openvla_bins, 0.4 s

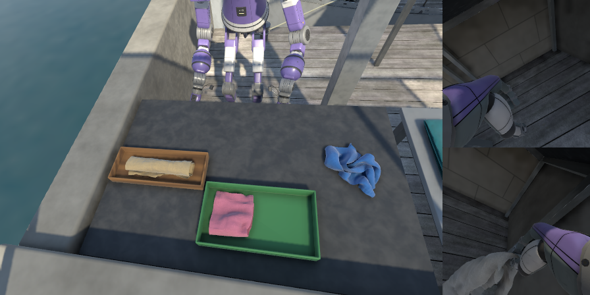R -149 -216 1491, 9 55 83, -47 76 -45, 0, tips 17 44 122, 21 57 125, 5 55 125, -13 51 121. L 310 -148 1349, -2 43 90, 14 -89 43, 39, tips 15 -20 124, 21 -74 125, 4 -74 125, -13 -74 122. Base. Camera 1647, -11 -52 -85

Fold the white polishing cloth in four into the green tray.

128 125 124 128 128 128 0 128 128 128 128 128 128 128 128 128 128 128 128 128 126 124 128 128 128 105 128 128 128 128 128 128 128 128 128 128 128 128 128 128 128
